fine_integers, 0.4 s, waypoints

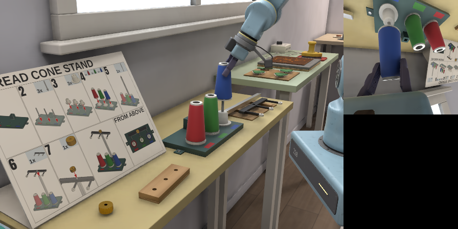R 342 -255 190, 50 -3 -87, 5 100 -1, 41. Camera 504 806 420, 0 -95 -32, -100 0 -1
34228,-25542,19034,626,26161,-279,4142

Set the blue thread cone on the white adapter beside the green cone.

34193,-25610,13983,649,26128,-234,3608
